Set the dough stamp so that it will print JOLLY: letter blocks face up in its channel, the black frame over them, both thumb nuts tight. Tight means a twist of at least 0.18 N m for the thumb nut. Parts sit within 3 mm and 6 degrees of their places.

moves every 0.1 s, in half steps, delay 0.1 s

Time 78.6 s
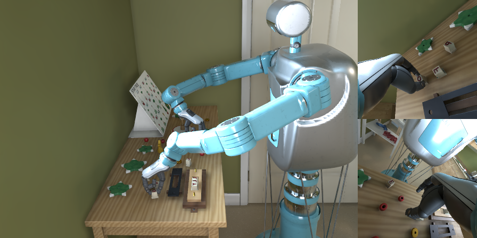C522 R511656574500600500587500451038t515510624i515583625m506544574e542600626 L467673500500600500599500513005t515467624i516437625m507456567e535596451

L500492500m500500497
L500482500e496482498
L500466500
L500454500m500499499
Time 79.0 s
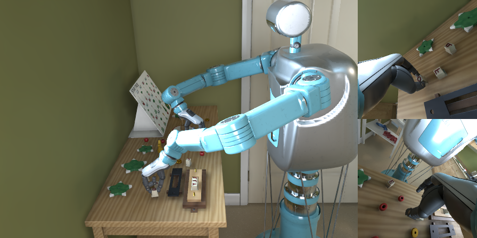C522 R511656574500600500587500451038t515510624i515583625m506544574e542600626 L467670500500600500599500513005t515467624i515437625m507456564e535595450

L506446501500502500500
L515444505500504500500
L534454512500506500500
L555468520501508498500
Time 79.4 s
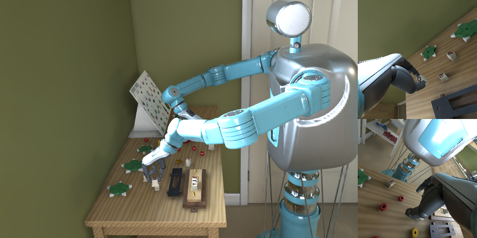C522 R511656574500600500587500451038t515510624i515583625m506544574e542600626 L470659501499600500599501511006t515467624i515437625m507455563e536589447

L577482529501512498500e513488477
L591492533500516500500e514494480
L597500534499516502500e513502482
L594502535499514506500e508506488
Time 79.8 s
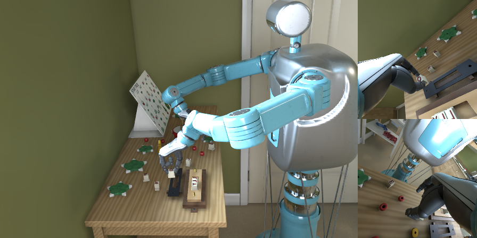C522 R511656575500600500587500451038t515510624i515583625m506544574e542600626 L487655507499600500600501501006t515467624i515437625m507455563e539587442

L584506532499512511500
L571510528501510512500
L550518520501508512500
L531526513501506512500
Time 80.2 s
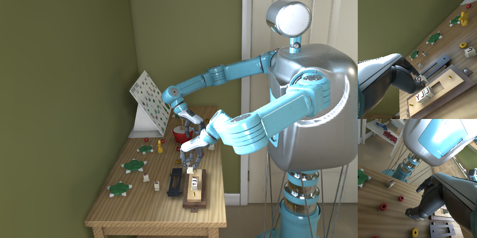C522 R511656575500600500587500451038t515510624i515583625m506544574e542600626 L504657513491600501599509493006t515467624i515437625m507455563e540590440

L516532508
L505530503
L500524500500500500500
L500516500
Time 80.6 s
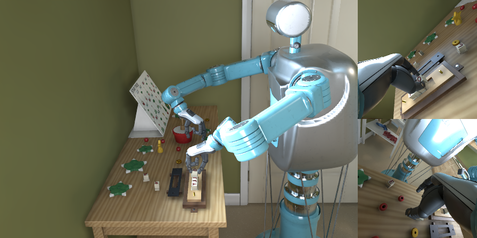C522 R511656575500600500587500451038t515510624i515583625m506544574e542600626 L507663514486599501599514491006t515467624i515437625m507455563e540596442

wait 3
L500500500
hold
hold
L499500497
L501502494500498500500
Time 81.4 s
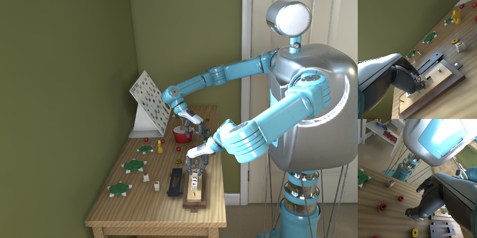C522 R511656575500600500587500451038t515510624i515583625m506544574e542600626 L507664514487599501599514491006t515467624i515437625m507455563e541597442

L500504491
L501506494e501496498
L500506496
L498506499
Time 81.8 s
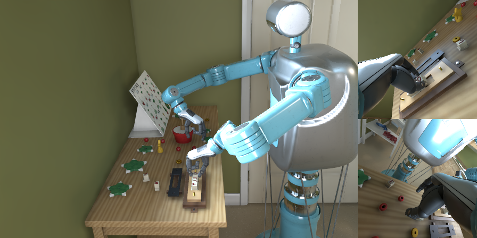C522 R511656574500600500587500451038t515510624i515583625m506544574e542600626 L507665513486599501599514492006t515467624i515437625m507455563e541596441

L501506498
L504504500
L504502500
hold
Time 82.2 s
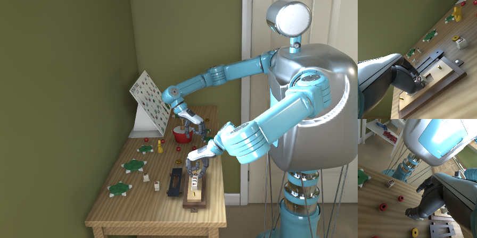C522 R511656574500600500587500451038t515510624i515583625m506544574e542600626 L507666513486599501599514492006t515467624i515437625m507455563e541597441

L500500500499500497500
L497500501500500491500
L496502500500500487500
L494504499499500484500
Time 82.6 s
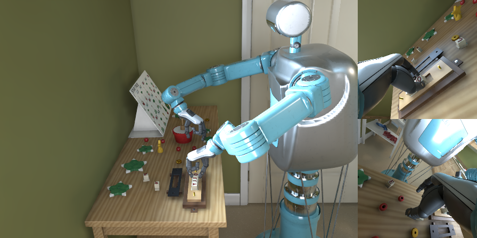C522 R511656574500600500587500451038t515510624i515583625m506544574e542600626 L507667513491600501599509492006t515467624i515437625m507455563e541596441

L496504500498500486500
L497506501
L497508501
hold
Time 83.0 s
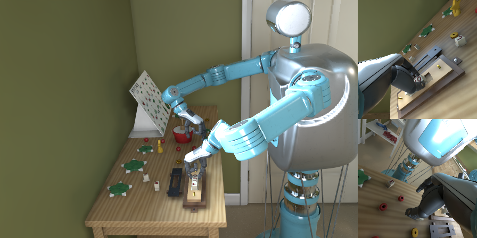C522 R511656575500600500587500451038t515510624i515583625m506544574e542600626 L507668513498600500600502492006t515467624i515437625m507455563e540595442

hold
hold
L500500500t501493498i501506498
R500498500 L500498500t500499500i500501500
Lt500501500i500499500
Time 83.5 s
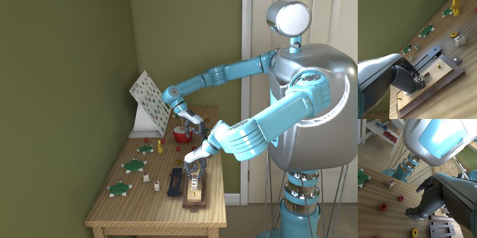C522 R511656574500600500587500451038t515510624i515583625m506544574e542600626 L506668513498600500600502492006t515467624i515437625m507455563e540595442

Lt500502500i500499500
Lt500502500i500498500
Lt500502500i500498500
L500492500t500509500i500492500m500500502
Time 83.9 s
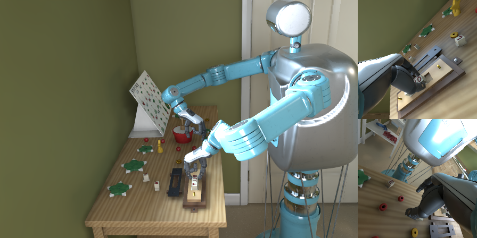C522 R511656575500600500587500451038t515510624i515583626m506544574e542599626 L506668513498600500600502492010t515470624i515435625m507455563e540595442

R500502500 L500484500t500515500i500486500m500502507
L500470500t500517500i500484500m500502508
R499502497500502500500 L500460500501500498500i500490500m500501507e498472495
R499500493500508500500 L500456500m499500504
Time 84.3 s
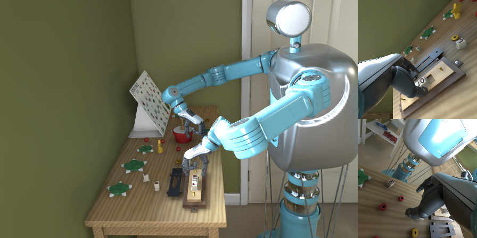C522 R511656574500600500587500451038t515510624i515583625m506544574e542600626 L506663513498600500600502492032t515485624i515419625m507457570e540593441

R500500487500514500500 L500460500499500497500m499499503
R499500479500522500500 L500474500
R497500474500530500500 L500486500m500500501
R496500471500534500500
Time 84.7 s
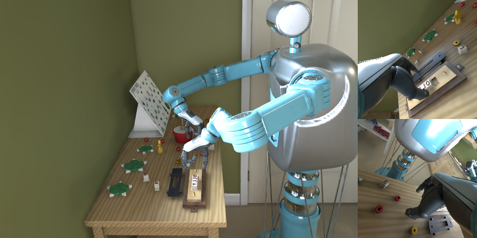C522 R510656570500600500578500437038t515510624i515583626m506544574e542601627 L507656513500600500600500492037t515489624i515417625m506456574e540588440

R496500471500536500500
R495500473500536500500
R495500473500536500500
R493500477500536500500e506498516
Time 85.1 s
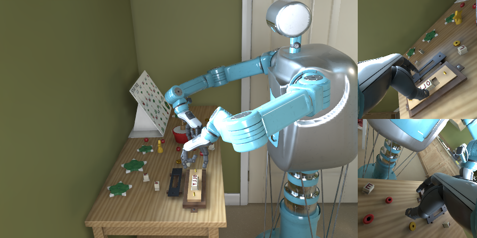C522 R509656564500600500558500418038t515510624i515583626m506544574e544602629 L507656513500600500600500492037t515489624i515417625m506457574e540588440

R491500482499536502500e506498519
R488500488497536501500e508500520
R490502488498536499500
R489502490500536500500 L500500500
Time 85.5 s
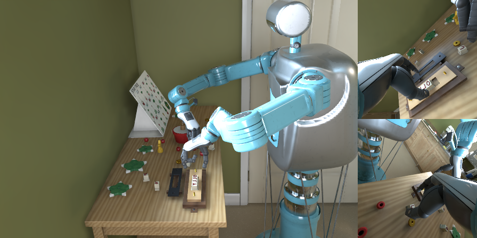C522 R507656561500600500537500407038t515510624i515583626m506544574e545602632 L507656513500600500600500492037t515489624i515417625m506457574e540588440

R489502490500536500500
R489502490500536500500
R489502490499536502500
R489502490499536502500
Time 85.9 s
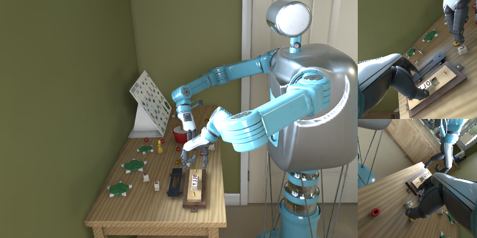C522 R505656559500600500510500400038t515510624i515583626m506544574e546602635 L507656513500600500600500492037t515489624i515417625m506457574e540588440

R489502490500536500500
R488500488500536500500
R488500488500536500500e499488506
R492502489500532500500e500488504
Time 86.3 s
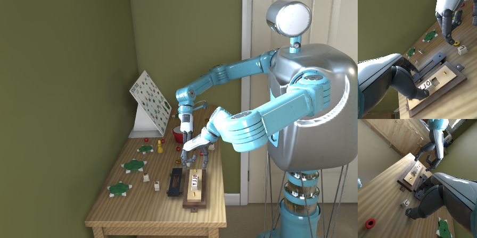C522 R502657556500600500483500402038t515510624i515583626m506544574e547602637 L506656513500600500600500492037t515489624i515417625m506457574e540588440

R493502492499526502500e499494502
R494500495499520502500e499496502
R495500497500514500500
hold
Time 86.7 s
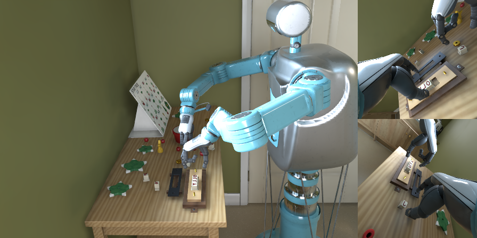C522 R501657555500600500464500407038t515510624i515583626m506544574e546600638 L506656513500600500600500492037t515489624i515417625m506457574e540588440

hold
hold
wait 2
R500508500t500505500i500495500
R500518500
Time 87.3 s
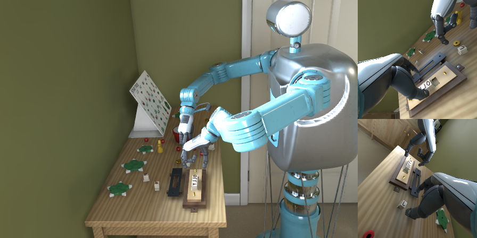C522 R501657555500600500463500407038t515510624i515583626m506544574e546600637 L506656513500600500600500492037t515489624i515417625m506457574e540588440

R501530498500502500500t500505500i500495500
R501540498t500504500i500495500
R503546499t500503500i500495500
R502548501t500504500i500494500
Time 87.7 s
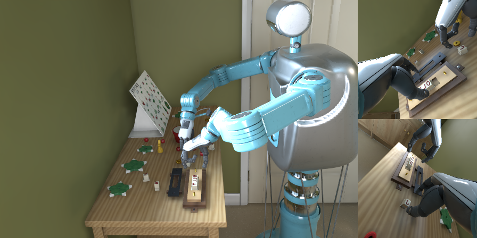C522 R501664555500600500463500407028t515516624i515576626m506544574e547603637 L507656513500600500600500492037t515489624i515417625m506457574e540588440

R500540500500502500500t500504500i500494500
R500532500t500504500i500494500
R500520500t500504500i500494500
R500512500t500504500i500494500
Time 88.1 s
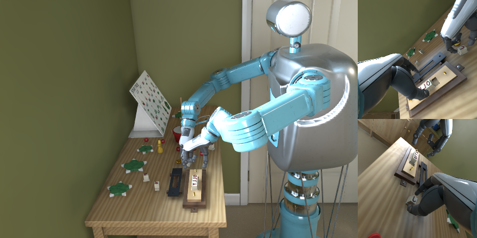C522 R501672555500600500462500408021t515521624i515569626m506544574e548608635 L507656513500600500600500492037t515489624i515417625m506457574e540588440

Rt500504500i500494500
R500502500t499504500i500494500
Rt500504500i501494500
Rt500504500i501493500
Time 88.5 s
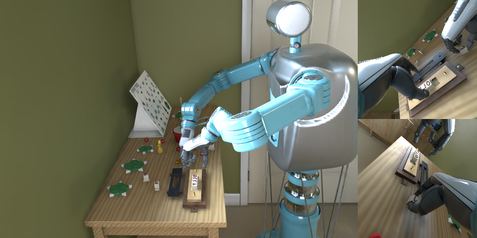C522 R501673555500600500462500408011t515526624i516561626m506544574e548608635 L507656513500600500600500492037t515489624i515417625m506457574e540588440

Rt500504500i501493500
Rt500502500i500496499
Rt501507498i501492497m500500499
Rt501513497i502488495m500500497
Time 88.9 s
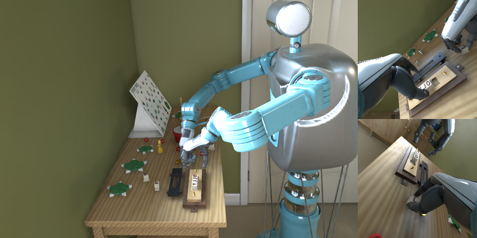C522 R501673555500600500462500408010t515526625i516558626m506544574e548608635 L507656513500600500600500492037t515489624i515417625m506457574e540588440

Rt501514496i502488495
Rt501516496i502486495m500500497
R500498500m500500497
R500490500t501515496m500500497
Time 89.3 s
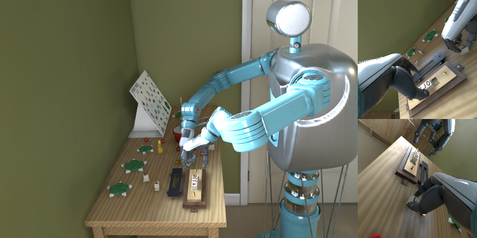C522 R501673555500600500462500408008t515528624i516557626m506544570e548608635 L507656513500600500600500492037t515489624i515417625m506457574e540588440

R500480500m500500497
R500466500
R500454500m500500497e493472510
R499446497500502500500e493466510 L497498496
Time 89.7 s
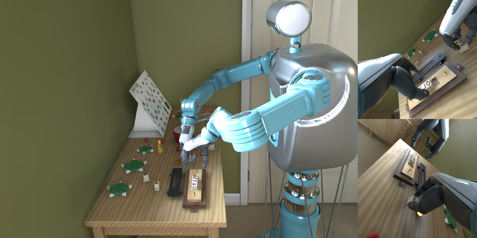C522 R501666555500600500462500408008t515528624i516557626m506544567e547605636 L507656513500600500600500492037t515489624i515417625m506457574e540588440

R501444494500506500500m500500497 L494496495
R503452486498514499500 L490492488
R504468478500522500500m500501498 L485488481
R504484469500528500500 L476482475
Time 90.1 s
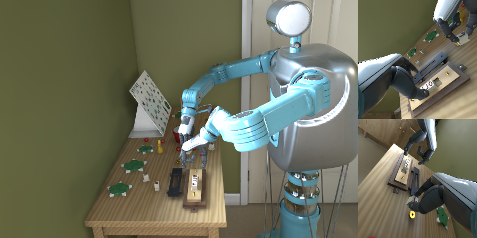C522 R501657553500600500455500411008t515528624i516557626m506544564e546600637 L505654511500600500600500492037t515489624i515417625m506457574e541587439

R506494465500534500500 L474480472
R505498462500538500500 L473480469
R506500461500538500500 L473478469
R506500461500538500500 L474480472
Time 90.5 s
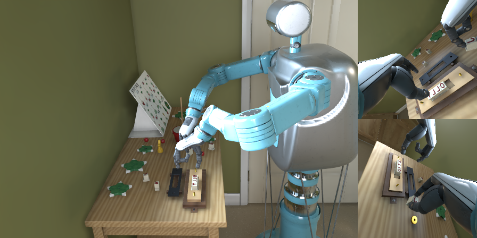C522 R503656544500600500431500428009t515528624i516557626m506545563e544602630 L498649504500600500600500492037t515489624i515417625m506457574e545584434

R505500462500538500500 L476482473
R505500462499538502500 L476482475e513486486
R508500461499538502500 L478482476e509484491
R508500461499538502500e490508446 L480484477
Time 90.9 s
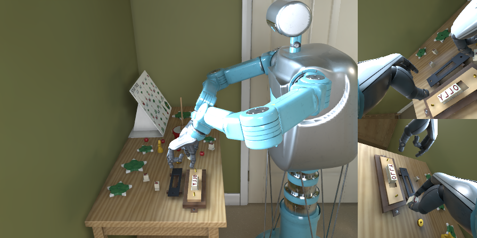C522 R504655535500600499413499450009t515528624i516557626m506545563e542605620 L493646499500600500600500491037t515489624i515417625m506457574e548581431

R507502463499536502500 L478484476
R504498464498536504500 L478482476
R506500465499536506500 L478484476
R505500467499536511500 L476482475
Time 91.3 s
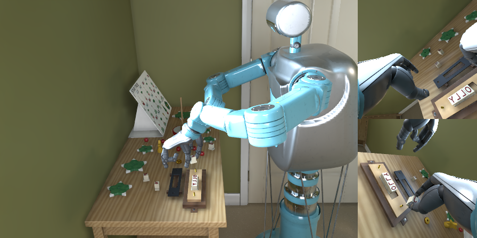C522 R505655528498600499404497473009t515528624i516557626m506545563e541606611 L489642494500600500600500492037t515489624i515417625m506457574e549579429

R507502468498536513500 L477482473
R506504470499532511500 L478482476
R505508471500528509500 L481486480
R503516479500522509500 L486490484
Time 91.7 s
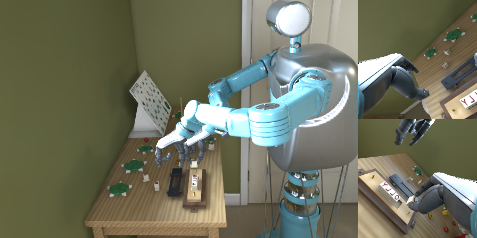C522 R506656521489599500401489500009t515528624i516557626m506545563e543610594 L484638488500600500600500492037t515489624i515417625m506457574e551578428

R503526486501516507500 L490492488
R502530492501510503500 L495494493
R501530498 L497498496
R500524500e511520501
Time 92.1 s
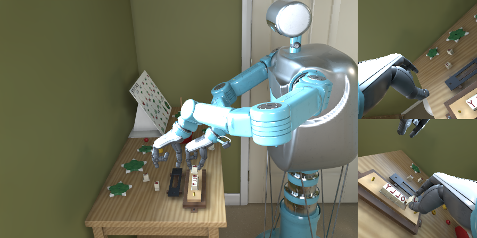C522 R506662519486599501401486509009t515528624i516557626m506545563e546614589 L482637487500600500600500492037t515489624i515417625m506457574e552578427

R500516500e511520501
hold
R500502500
hold
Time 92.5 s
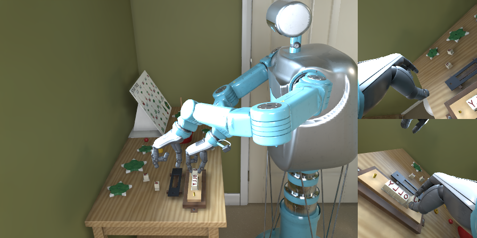C522 R506664519486599501401486508009t515528624i516557626m506545563e547616589 L482637487500600500600500492037t515489624i515417625m506457574e552578427

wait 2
R501502498
R501504494
R502504492
R501504494
R499506497
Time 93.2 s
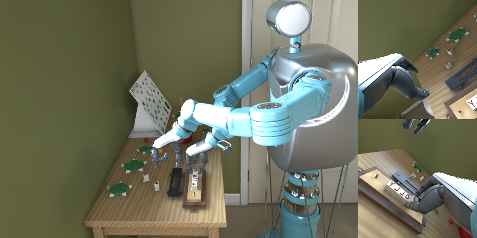C522 R506665518486599501401486508009t515528624i516557626m506545563e547616588 L482637487500600500600500492037t515489624i515417625m506457574e552578427

R500506500
R503506499
hold
R503500499
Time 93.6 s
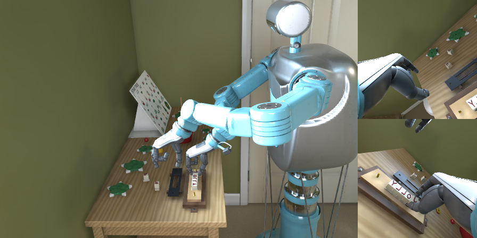C522 R506666518486599501401486508009t515528624i516557626m506545563e548617588 L482637487500600500600500492037t515489624i515417625m506457574e552578427

R503500499
R500502500499500497500t502514496m500500499
R497502501498500490500
R496502500498500486500
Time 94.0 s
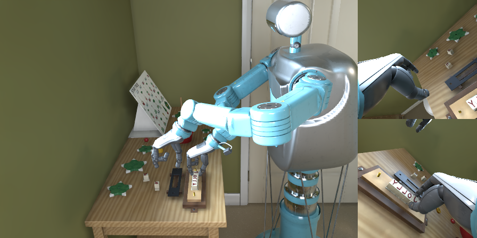C522 R507667517487599501401487508009t515528624i516558626m506545563e548617588 L482637487500600500600500492037t515489624i515417625m506457574e552578427

R494502499499500484500
R496504500500500487500
R497508501
R498508499
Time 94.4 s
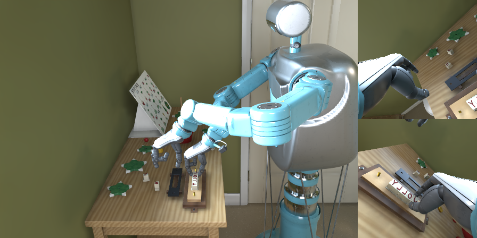C522 R506667518498600500400498509009t515528624i516558626m506545563e548616587 L482637487500600500600500492037t515489624i515417625m506457574e552578427

R500504500
R500502500
hold
hold
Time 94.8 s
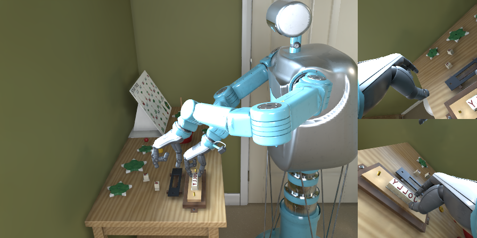C522 R506668518498600500400498509009t515528624i516558626m506545563e548617587 L482637487500600500600500492037t515489624i515417625m506457574e552578427

Li500499500
Lt500505501i502494501m500499509
Lt500513501i504489501m499492529
Lt500519499i507482500m499466546
Lt500517498i506483499m500446539
